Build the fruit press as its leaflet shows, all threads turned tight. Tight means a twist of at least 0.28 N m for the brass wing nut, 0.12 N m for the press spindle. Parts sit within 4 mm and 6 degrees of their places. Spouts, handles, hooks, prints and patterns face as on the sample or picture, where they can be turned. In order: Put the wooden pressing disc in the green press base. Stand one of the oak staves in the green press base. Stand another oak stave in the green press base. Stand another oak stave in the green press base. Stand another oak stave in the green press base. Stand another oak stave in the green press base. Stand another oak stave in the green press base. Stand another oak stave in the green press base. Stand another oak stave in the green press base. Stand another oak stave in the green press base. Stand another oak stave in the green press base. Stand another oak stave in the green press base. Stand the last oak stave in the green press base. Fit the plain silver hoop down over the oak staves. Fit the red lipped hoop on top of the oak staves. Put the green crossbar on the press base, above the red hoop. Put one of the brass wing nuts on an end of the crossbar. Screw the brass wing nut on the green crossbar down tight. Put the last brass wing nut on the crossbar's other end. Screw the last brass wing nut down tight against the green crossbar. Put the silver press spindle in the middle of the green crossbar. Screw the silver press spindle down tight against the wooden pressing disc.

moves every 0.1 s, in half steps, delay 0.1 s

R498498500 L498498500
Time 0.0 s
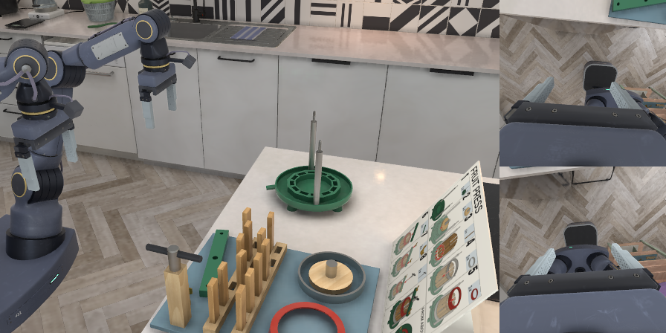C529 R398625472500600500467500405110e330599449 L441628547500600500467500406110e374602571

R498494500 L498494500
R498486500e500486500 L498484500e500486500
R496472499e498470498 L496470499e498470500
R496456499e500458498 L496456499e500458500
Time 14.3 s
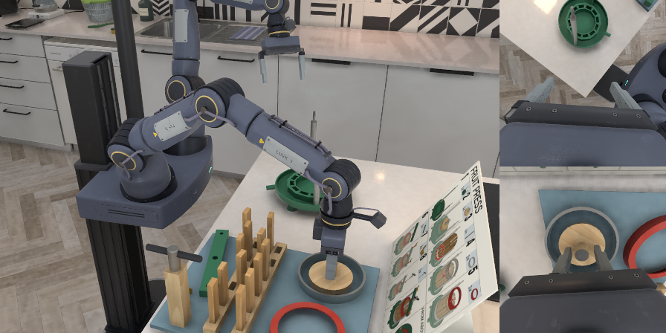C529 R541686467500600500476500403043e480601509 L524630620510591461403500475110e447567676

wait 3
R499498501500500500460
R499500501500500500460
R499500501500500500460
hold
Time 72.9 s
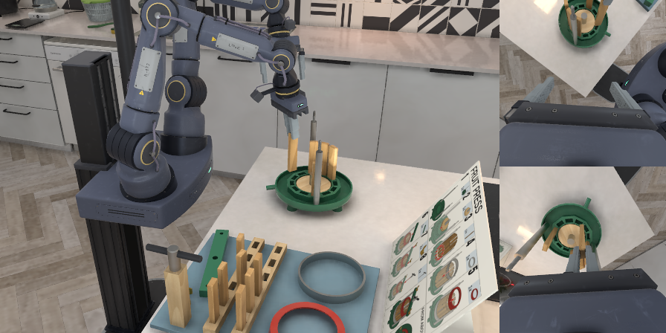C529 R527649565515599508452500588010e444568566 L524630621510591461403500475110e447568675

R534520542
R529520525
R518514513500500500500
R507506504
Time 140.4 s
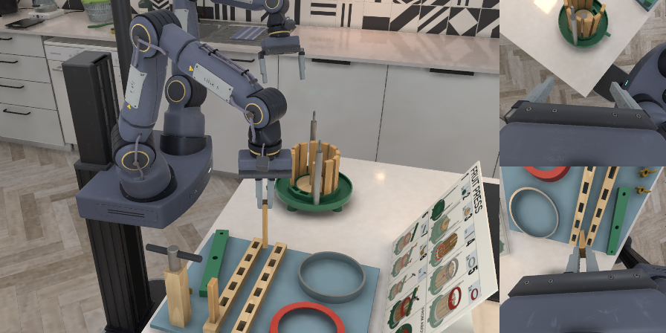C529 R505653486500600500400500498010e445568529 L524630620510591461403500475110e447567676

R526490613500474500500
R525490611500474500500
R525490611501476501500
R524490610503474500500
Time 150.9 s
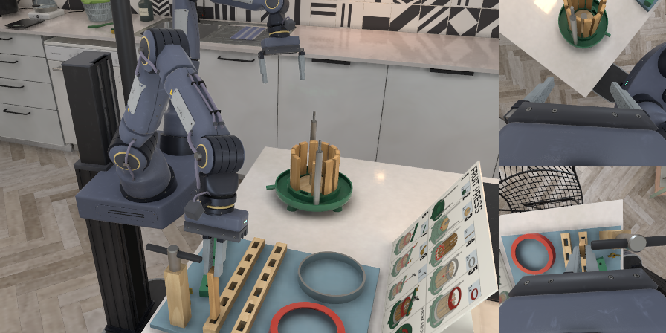C529 R479659437491597475406500534010e452575516 L524630620510591461403500475110e447567676

R538482585500482500500
R547486599500470500500
R549488605500462500500
R551488606500458500500
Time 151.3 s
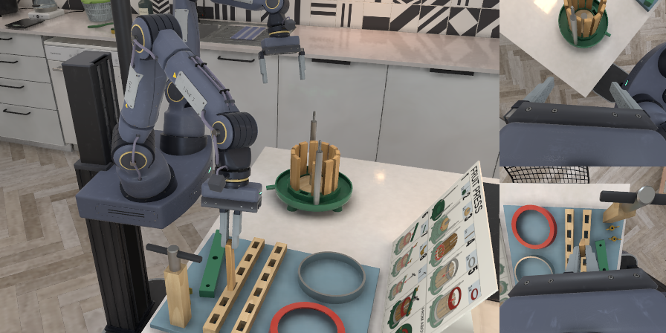C529 R488656454495596474402500519010e446569525 L524630620510591461403500475110e447567675

R552488608501454501500
R551490606501454501500
R552490608501454499500
R551488606501454499500
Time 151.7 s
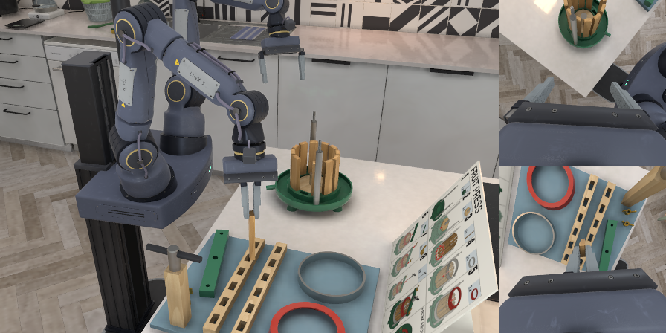C529 R498654476503596474401499487010e437566530 L524630620510591461403500475110e447567675

R551488606501454499500
R549488608500454500500
R551490606500456500500
R551490606501456501500
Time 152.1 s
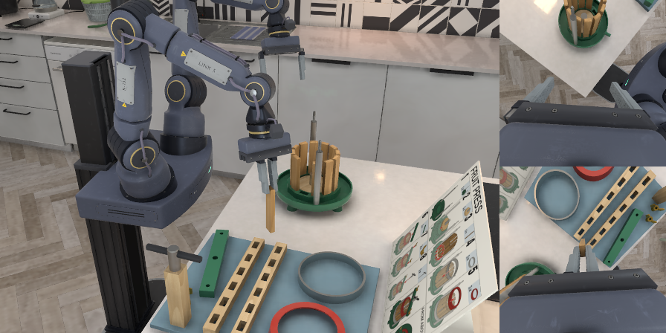C529 R509651498512596476411500455010e433564533 L524630620510591461403500475110e447567675

R549490608501454501500
R549488608501454499500
R548488606501456499500
R546492602501460499500
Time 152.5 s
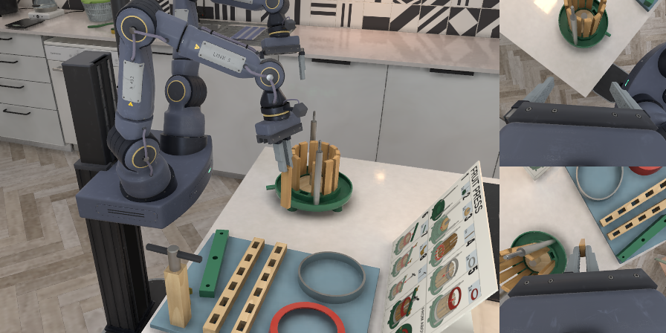C529 R520649520518597482430500429010e436564537 L524630620510591461403500475110e447567675

R543498592500468500500
R540504583500478500500e536508541
R535512569501488499500
R529520555
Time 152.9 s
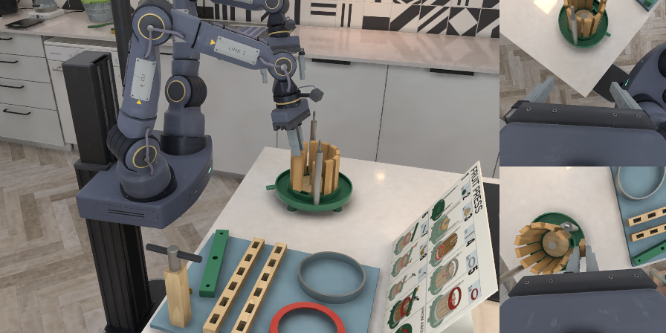C529 R529650539521597486446499416010e442565544 L524630621510591461403500475110e447567675

R522520537
R513516523500500500500
R504508510
hold
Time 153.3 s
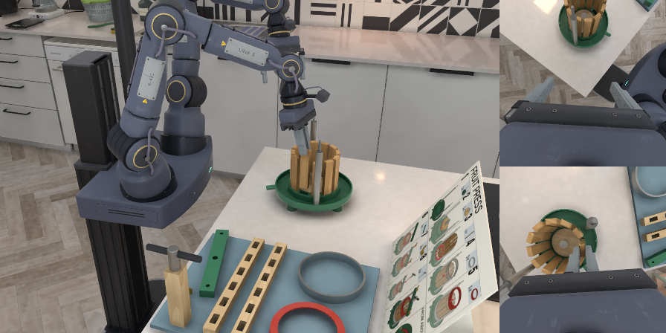C529 R534654546521597486446500416010e448567549 L524630621510591461403500475110e447568676

R497500500
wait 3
R497498497
hold
hold
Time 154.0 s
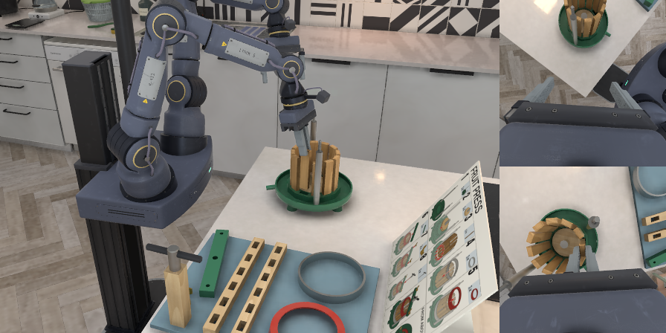C529 R534654546521597486446500416010e449567549 L524630621510591461403500475110e447568676

R496498498
hold
hold
R499504499
R497510497
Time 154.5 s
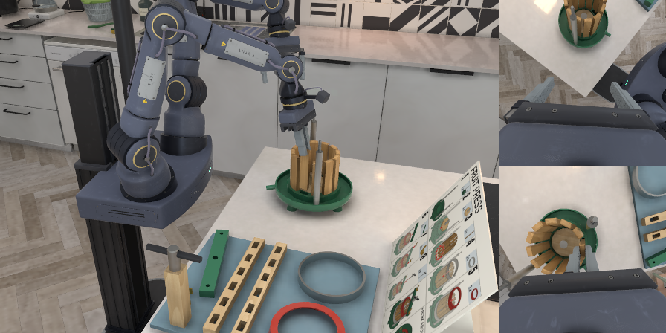C529 R533654546521597486446500416010e448567549 L524630621510591461403500475110e447568676

R496518498
R496522498
R496526498
R496524498
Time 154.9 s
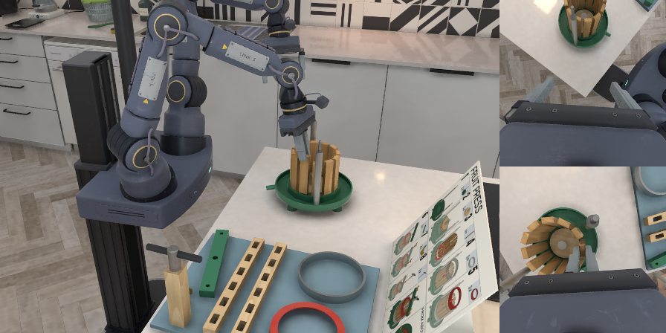C529 R533658546522597486446500416010e450567550 L524630621510591461403500475110e447568676

R497520497
R499514499
R497508500
hold
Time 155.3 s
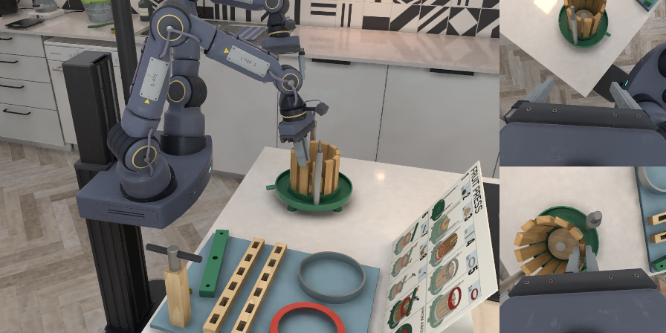C529 R533662546522597487446501416010e451568550 L524630621510591461403500475110e447568676

hold
hold
R496502498500500500540 L497498500500500500460
R496502498500500500540 L497498500500500500460
R497502497499500501540 L499498499500500500460
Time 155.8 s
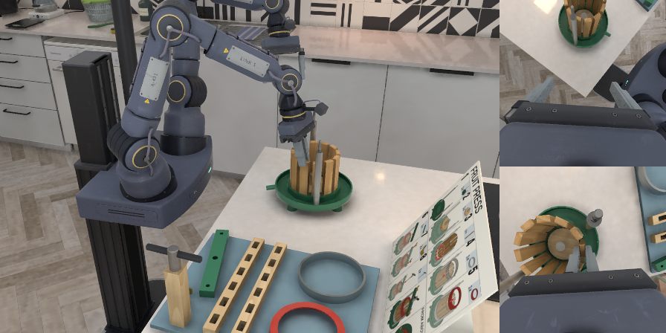C529 R533662546522597486446501416010e451568550 L524630621510591461403499475110e447568676

R497502497499500501540
R497502497500500500540 L499500499500500500469
R497502497500500500540
R497502497500500500540 L496498498
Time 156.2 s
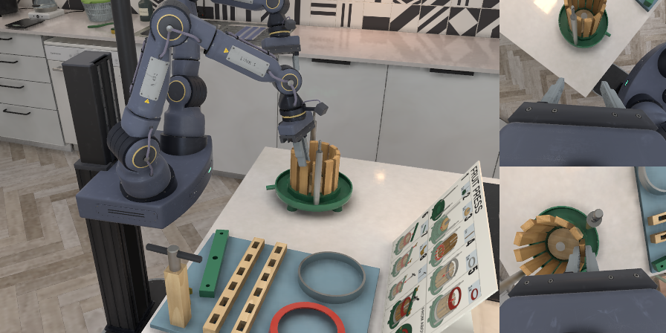C529 R533662546522597487446501416010e451568550 L524630621510591461403499475068e447568675

R497500500499500501540
R497498500500500500540
R497496500500500500528
hold
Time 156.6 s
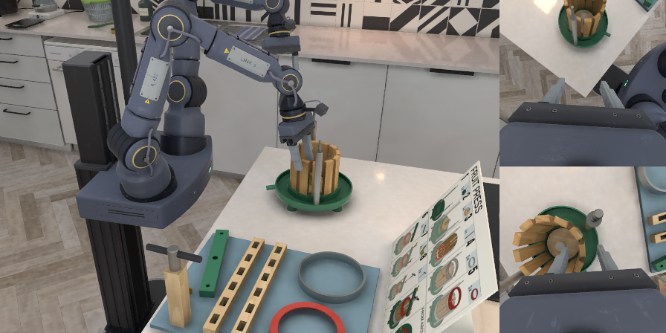C529 R533662546522597486446500416062e451568550 L524630621510591461403499475068e447568675

hold
R497494500 L500498497
R497484500 L503496494
R499464499500498500500 L509496489
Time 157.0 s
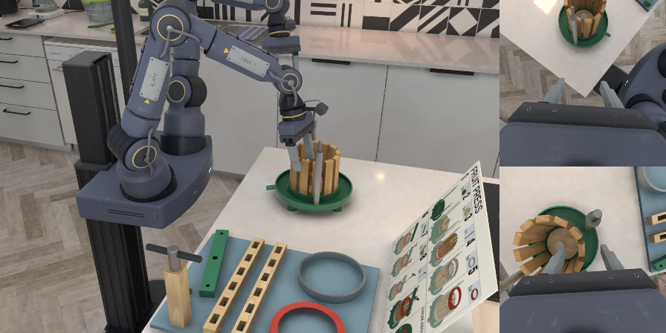C529 R533661546522597486446500416068e451568550 L524630620510591461403499475068e447568675

R499446499 L513496482500502500500
R501430499499490499500 L521498475500504500500
R504422499499478499500 L526498470499506499500
R510416496499462496500 L535498461499512499500
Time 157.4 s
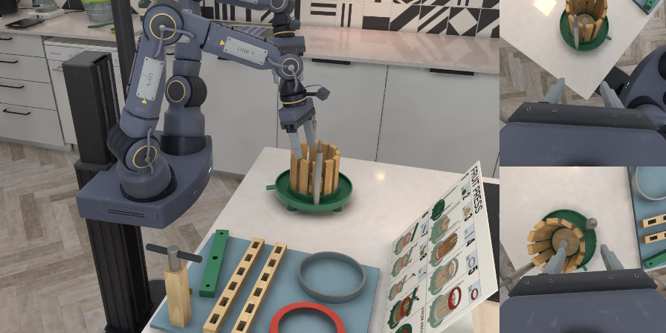C529 R534650546523596487451500413068e447567548 L528629616509591460403499477068e451567673

R517416492499448496500 L540498454499520499500
R527416488499438493500 L545500449500526500500
R539426483499438493500 L547500448500526500500
R550438477499438493500 L547500448499526499500
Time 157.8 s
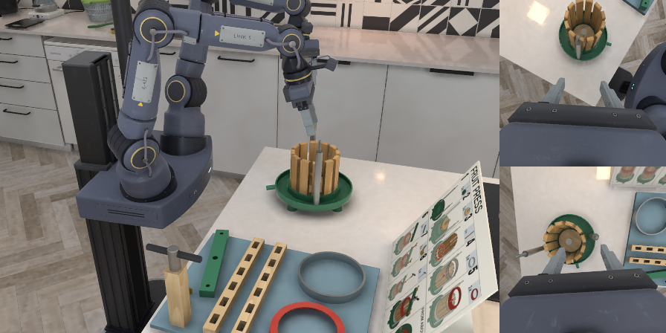C529 R538633544530595496486500401068e443566541 L537629607503591459400499491068e463567667

R562452472500436494500 L545500449499526499500
R565470469500438494500 L547500450499528499500
R560490471502444493500 L547500448499528499500
R546518479502448493500 L545498449499528499500
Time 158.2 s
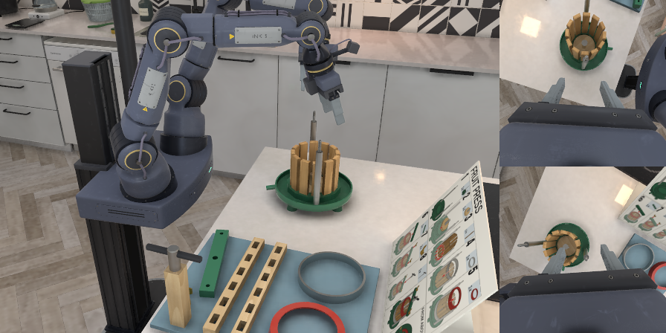C529 R551624538532594510529500404068e452570535 L547630597495591459401500511068e478570658

R530544485503446494500 L545498449499528499500
R520568492503444494500 L545498449500526500500
R514578495503440494500 L545500449500526500500
R513582496503438494500 L542500455499522499500
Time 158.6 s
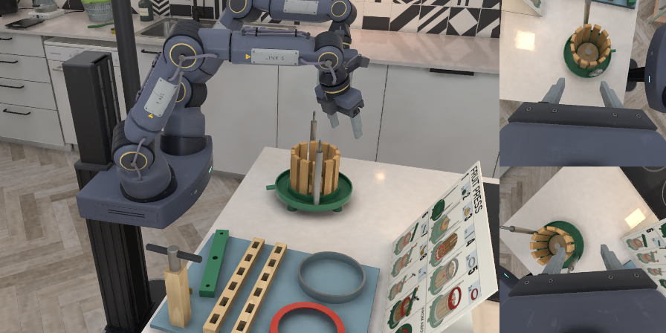C529 R558635535529593524564500423068e462576529 L557629586487591460405500530068e493578648

R513584496506438495500e555548471 L538500462499514499500
R510584496504448496500 L531498468500508500500
R511580495503462497500 L525500474500506500500
R510564496501478499500 L518502481
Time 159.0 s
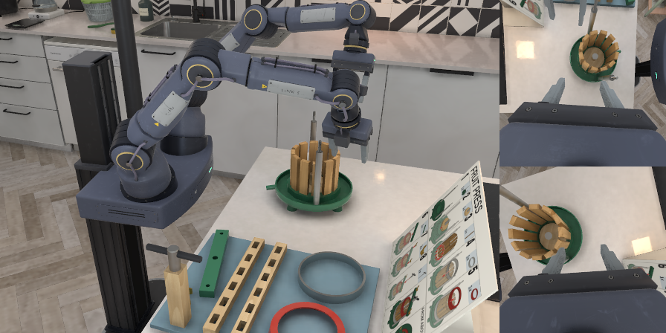C529 R561653534519591537589500454068e471584523 L565630578483591462408500540068e504588637

R506544497 L510504488
R501522499 L504502493
R497508500
hold
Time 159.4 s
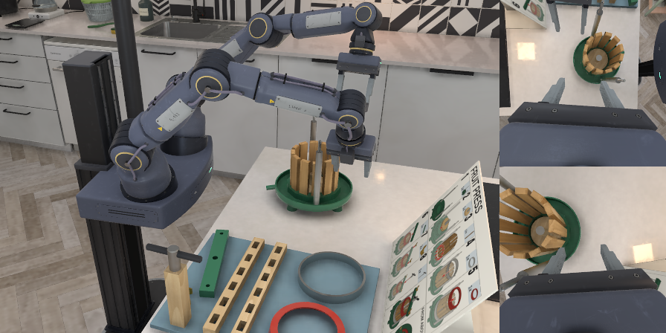C529 R562661533517591539592500460068e476590521 L568630575483591462409500540068e508593632

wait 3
R499498501
hold
R498498504
hold
hold
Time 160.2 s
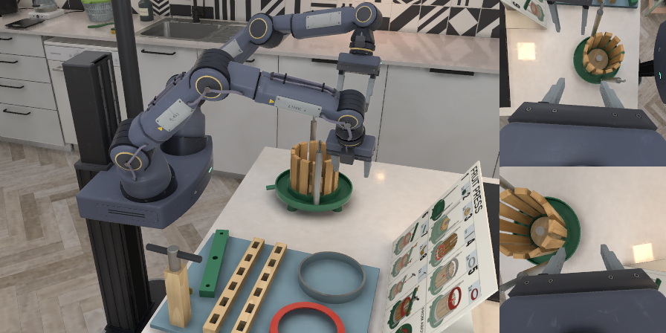C529 R562661534517591539592500460068e476590521 L568630575483591462408500540068e508594632

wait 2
B499495500
R497498500 B499485500
B498473500
B497463499
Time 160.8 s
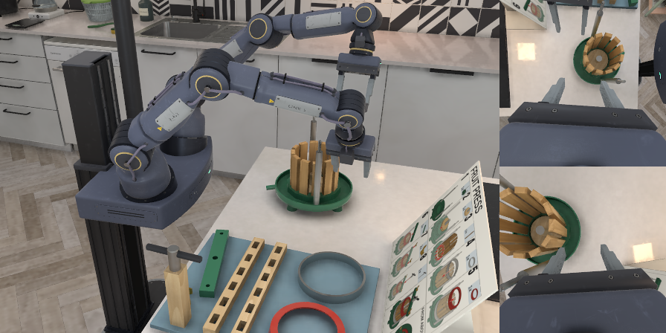C529 R562661533517591538592500460068e475590518 L567630574483591461408500540068e507594629

B495453499
B495446499
B495439500
B495435499
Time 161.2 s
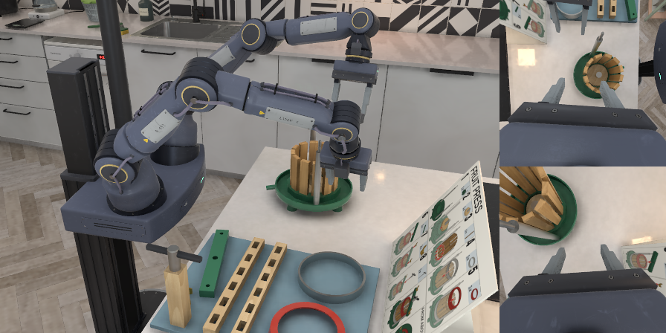C529 R555661514517591538591500460068e469590501 L561630556483591461409500541068e501594612

B494430499
B493429499
B493429499
B494432499
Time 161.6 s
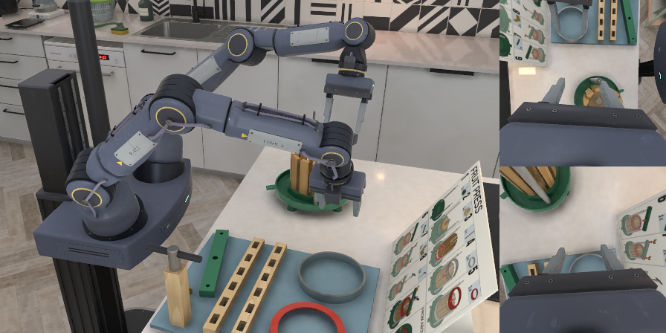C529 R546661487517591538591500459068e460590474 L552630529483591462409500541068e492594585

B494434499
B495440499
B495447499
B496456500
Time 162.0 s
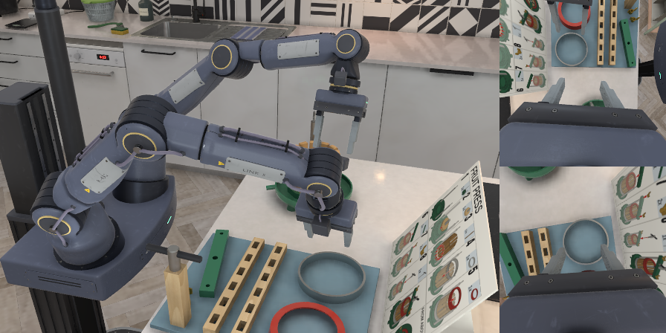C529 R537661461517591539591500459068e451590449 L543630502483591462409500541068e484594560

B497467500
B498477500
B499487500
hold
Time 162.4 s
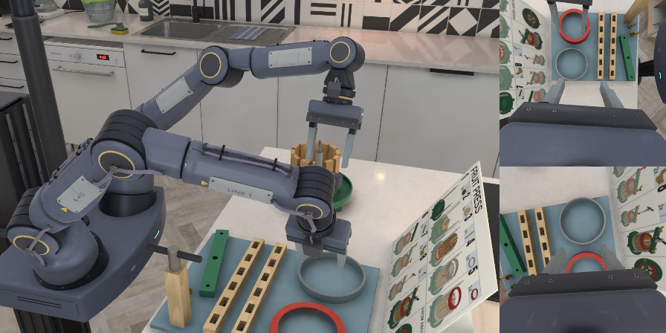C529 R532661447517591539591500459068e446590435 L538630488483591462409500541068e479594545

hold
hold
hold
R497498500
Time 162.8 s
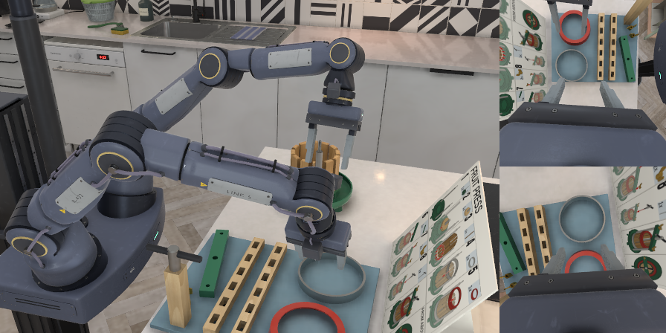C529 R532661446517591538591500459068e445590434 L538630488483591462409500541068e478594544

L499502501
R498500504 L501508501
R498508504 L506526503
R500516503 L511548503
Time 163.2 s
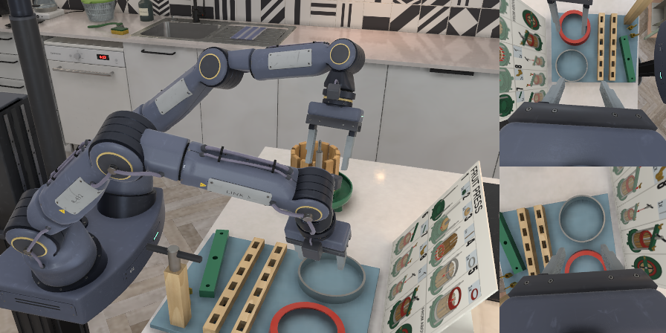C529 R532661446517591538591500459068e445590434 L538631488483591462409500541068e479594544

R501522504 L517572503
R501530507 L523590501
R501540507 L525604501
R503548506 L527608502500498500500
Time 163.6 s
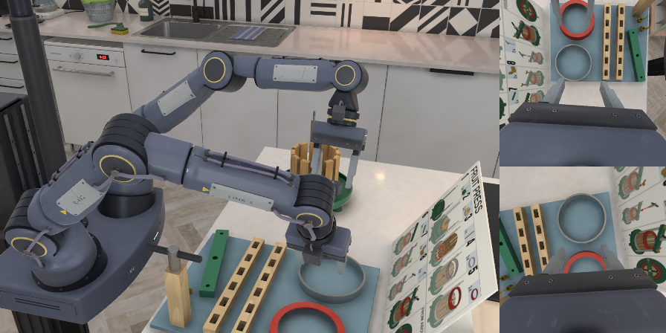C529 R532666447517591538591500459068e447591434 L541645488483591462409500541068e481597545

R501548507500498500500 L527608502
R501544507 L527606502
R503534506 L523592501
R500530506 L520576500
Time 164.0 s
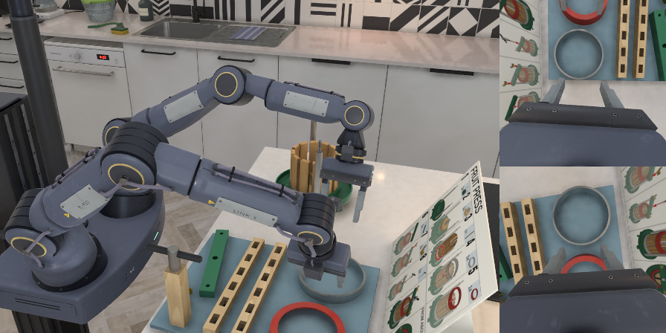C529 R533675448517591539592500460068e450595433 L548668488483591462409500540068e487607545

R500522506 L511552500
R498514504 L504532502
R499506501 L501514501
L499504501
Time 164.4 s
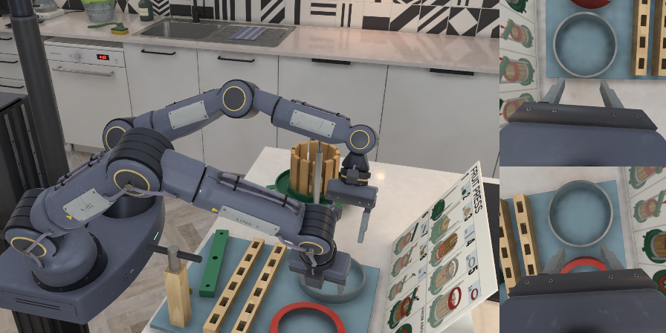C529 R534681449517591539592500460068e451597433 L551680488483591462408500540068e491614544

hold
L496498501
hold
hold
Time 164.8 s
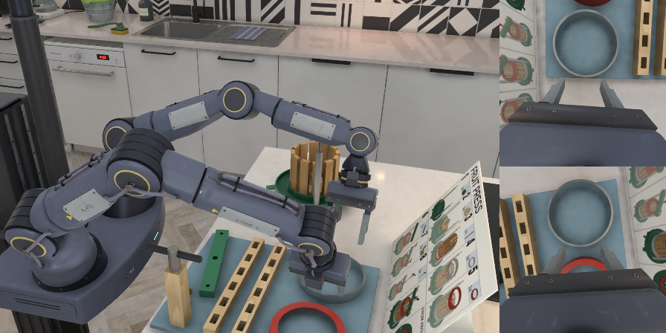C529 R534681449517591539592500460068e451597433 L551681488483591462408500540068e491614544

R494506500 L493506498
R492514497 L490514496499500499500
R493526496 L493526496
R497532500 L496534498
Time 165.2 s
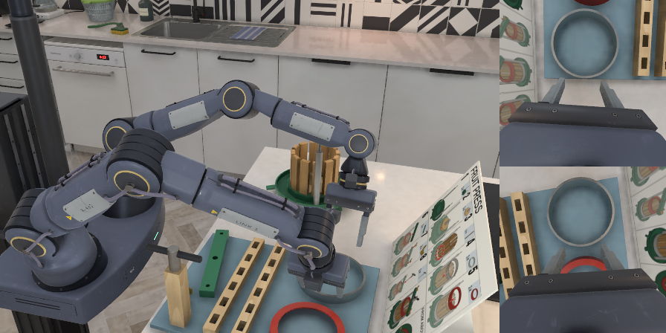C529 R533683449517591539592500460068e451597432 L550682487483591461408500540068e491614544

R500536503 L496536498
R500530506 L496530498
R498520507 L494518494
R501510510 L493510493
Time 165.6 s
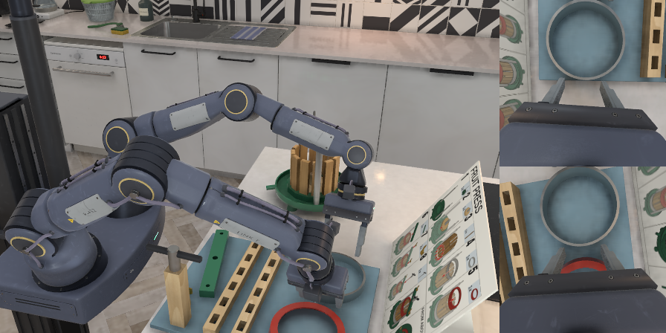C529 R533689449517591539592500460068e453600432 L550689486483591461408501540068e491616544

R503502511 L493502490
R503498511 L493500490
R501498507
R501496507501500499500
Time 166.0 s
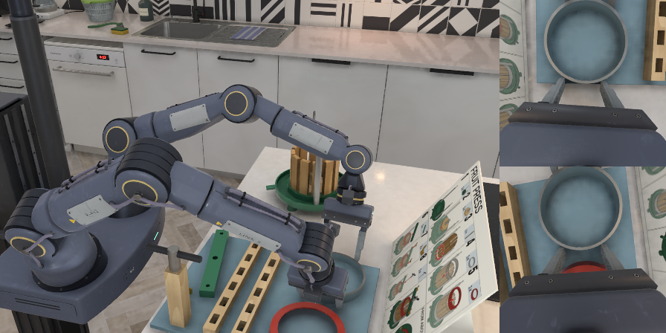C529 R534691450517591538592500460068e454601432 L549691485484591461408501540068e491617543

R501488507 L493488496
R500476508 L493476496
R498460507 L493460496
R498446507 L492446494
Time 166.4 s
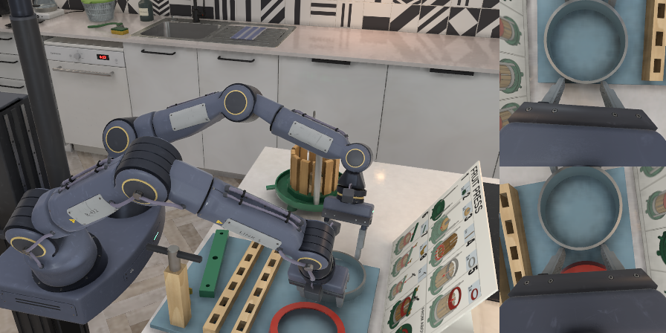C529 R534689450517591538592500460068e454600433 L549689485484591462408501540068e491615543

R496436507 L490436496
R491434508501502499500 L487434495499502501500
R483432511501504499500 L482434498499504501500
R476430512501506499500 L476430498499506501500
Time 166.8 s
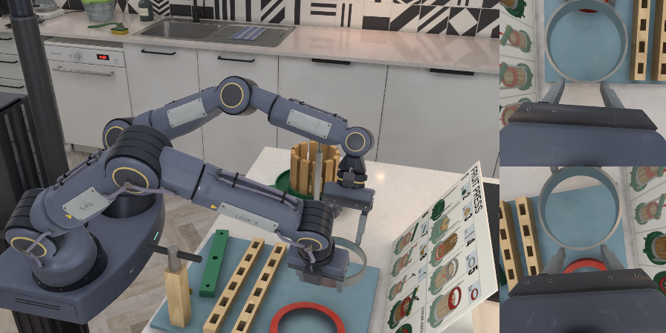C529 R533678451517591538591500459068e450595433 L549678485484591462408501540068e489611543

R470428515501506499500e463456513 L472428499499508501500
R466428516501506499500 L467430501499508501500
R461428518501508499500 L463430502496508501500
R454428519501510499500 L458426502496510501500
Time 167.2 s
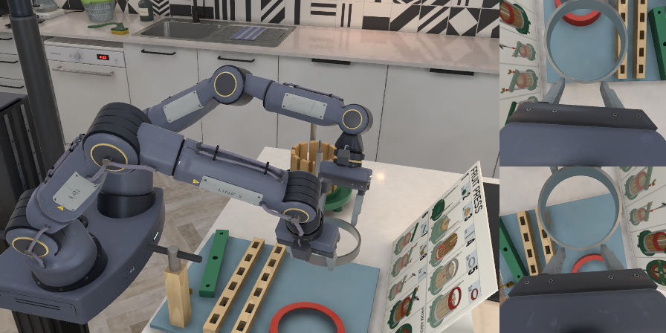C529 R528665452519591537590499455068e442585436 L545664486482591463410500544068e486604545

R451426519503510500500 L458424502499510501500
R451426519503508500500 L456426503499510501500
R454426519500508500500 L456428503499510501500
R454426519500506500500 L456426503499508501500
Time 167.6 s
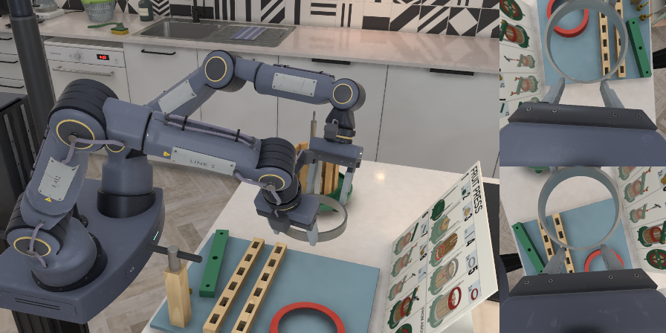C529 R518650455522591536586500450068e429576437 L537650487480591464413500550068e481596548

R453424517501506499500 L453424503499508501500
R454426516503504500500 L453426503
R457428516503504500500 L453428503499504501500
R463436516 L457434505499504501500
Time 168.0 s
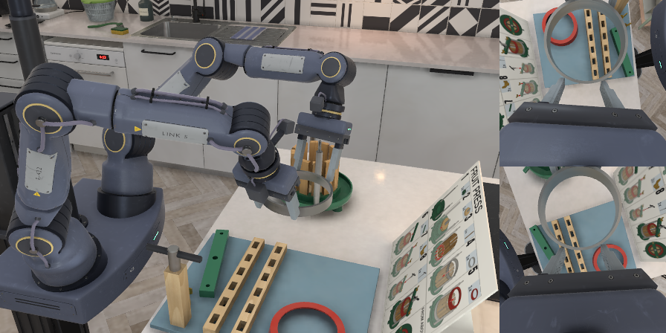C529 R509636457523591535584499446068e418570437 L530636489478591465416500554068e475589550

R471454514 L466452502
R483468511 L476468501
R493484507 L484484498
R497492506
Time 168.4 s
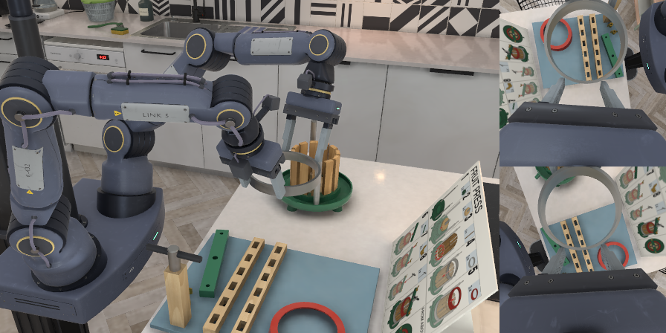C529 R503626459523591535583500445068e411568437 L524626490478591465416500555068e471584552

hold
hold
R500496506
B500501500
B500502500
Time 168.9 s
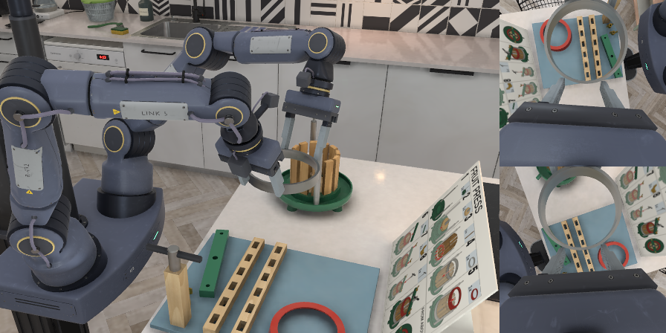C529 R503626459523591535583500445068e410568437 L524625490478591465416500554068e471584552

B500504500
B501506500
B501507500
B501508500
